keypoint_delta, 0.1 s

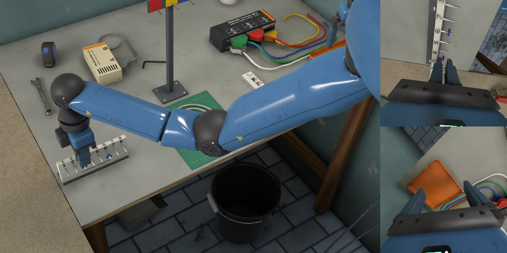R 489 877 1163, 0 100 0, -100 0 -6, 94. L -238 922 741, -1 100 0, 52 1 -85, 12. Base. Camera 1013, 2 73 68, 100 -2 0

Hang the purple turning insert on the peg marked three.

R500500500 L511468483501501499501501499 B500500500
